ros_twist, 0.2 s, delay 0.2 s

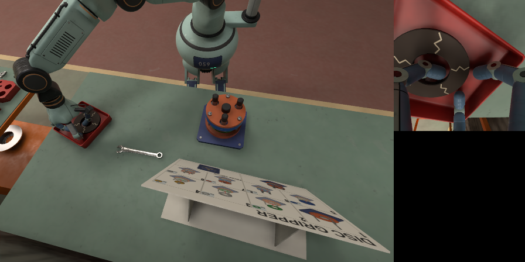R 468 -504 8, 14 -3 -99, 87 -48 14, 43, tips 0 -30 133, 26 15 133, -25 15 133. Base. Camera 806 -47 614, -48 -2 -88, 1 100 -2

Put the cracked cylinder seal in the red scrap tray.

twist: {linear: {x: 0.000, y: 0.000, z: 0.047}, angular: {x: 0.00, y: 0.00, z: 0.00}}
gripper: {position: 0.044}
thumb: {thumb_x: 0.000, thumb_y: 0.000, thumb_z: 0.000}
index: {index_x: 0.000, index_y: 0.000, index_z: 0.000}
middle: {middle_x: 0.000, middle_y: 0.000, middle_z: 0.000}
cmd_vel: {linear: {x: 0.000, y: 0.000}, angular: {z: 0.00}}
